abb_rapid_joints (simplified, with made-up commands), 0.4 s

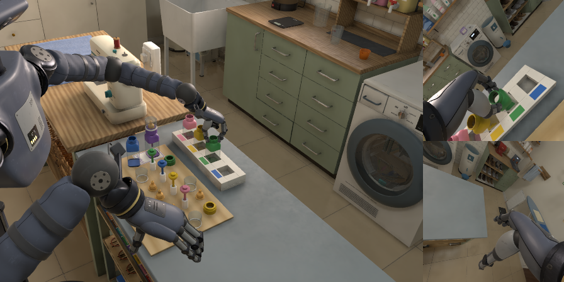R joints 41 74 -13 118 72 -90 31, 474 -385 378, 0 0 -100, 100 0 0, 96, tips 15 -12 123, 21 106 124, 4 106 125, -13 107 122, -28 104 102. L joints 54 52 -62 90 40 -63 54, 627 334 134, 0 0 -100, -97 -24 0, 27, tips 15 -23 125, 24 -64 126, 6 -65 125, -11 -42 56, -22 -42 51. Torso joints 817. Base. Camera 507 -902 987, 7 82 -57, 100 -6 4
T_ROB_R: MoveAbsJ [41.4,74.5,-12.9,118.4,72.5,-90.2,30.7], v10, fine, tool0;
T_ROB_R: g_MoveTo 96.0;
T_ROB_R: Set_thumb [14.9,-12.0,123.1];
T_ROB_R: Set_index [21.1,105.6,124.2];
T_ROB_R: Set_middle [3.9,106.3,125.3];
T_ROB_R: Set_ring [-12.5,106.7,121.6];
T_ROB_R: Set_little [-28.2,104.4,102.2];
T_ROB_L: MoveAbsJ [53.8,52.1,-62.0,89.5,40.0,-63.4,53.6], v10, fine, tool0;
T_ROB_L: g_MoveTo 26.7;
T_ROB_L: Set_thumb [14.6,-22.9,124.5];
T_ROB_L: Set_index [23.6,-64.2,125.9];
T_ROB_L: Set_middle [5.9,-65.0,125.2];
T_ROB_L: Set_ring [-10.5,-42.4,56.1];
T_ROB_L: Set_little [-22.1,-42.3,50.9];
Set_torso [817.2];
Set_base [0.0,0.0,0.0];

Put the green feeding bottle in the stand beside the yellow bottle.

T_ROB_L: MoveAbsJ [53.5,51.8,-62.0,89.1,39.4,-63.3,54.2], v10, fine, tool0;
T_ROB_L: g_MoveTo 12.2;
T_ROB_L: Set_thumb [15.0,-30.9,122.5];
T_ROB_L: Set_index [23.1,-60.2,124.4];
T_ROB_L: Set_middle [5.9,-62.0,123.8];
T_ROB_L: Set_ring [-10.8,-42.6,55.9];
T_ROB_L: Set_little [-21.7,-42.3,50.7];
Set_base [-0.1,0.0,0.0];
